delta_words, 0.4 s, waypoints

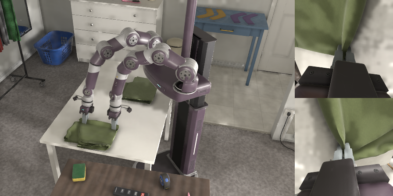R -356 1243 1439, -16 98 -15, -25 -18 -95, 9. L -164 1243 1391, -5 98 -17, 25 18 95, 12. Base. Camera 1264, 2 59 81, 100 -3 0

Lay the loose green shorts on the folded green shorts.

R left 4 up 17 near 10 tipaway 0 close 5 L left 2 up 17 near 13 tipaway 0 close 6 B500500500
